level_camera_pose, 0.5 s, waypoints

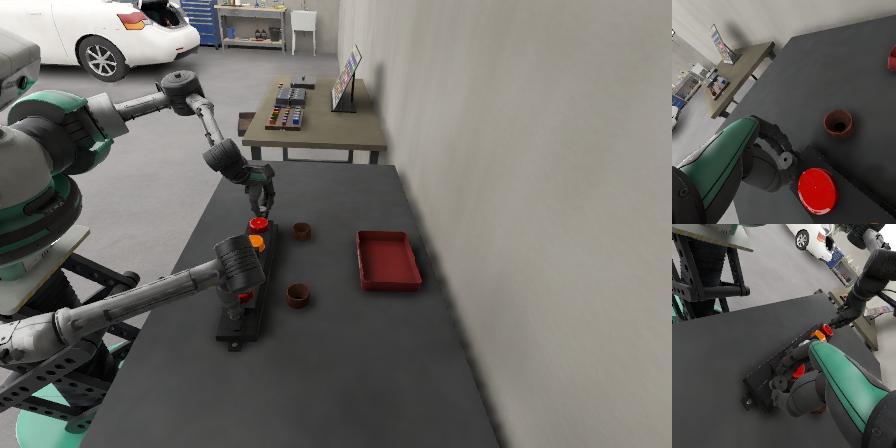R -169 510 428, 1 100 1, -42 0 91, 22, tips 15 29 124, 24 64 125, 6 66 125, -9 40 66, -21 39 60. L -176 512 772, 0 100 -1, -38 0 -93, 23, tips 15 -28 124, 23 -67 125, 6 -66 125, -10 -40 66, -22 -39 59. Base. Camera 596, 3 58 81, 100 -5 0
R458628357501600501458500591022t500500500i500500500m500500500r500500500l500500500 L456628443500600499462500407023t500500500i500500500m500500500r500500500l500500500 B500500500

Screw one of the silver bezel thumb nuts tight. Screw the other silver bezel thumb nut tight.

R458628357501600500455500589003t502516496i499492498m500492497r500500497l500500497 L456628443500600500467500406004t501489497i500507498m500507498r500500497l501499498
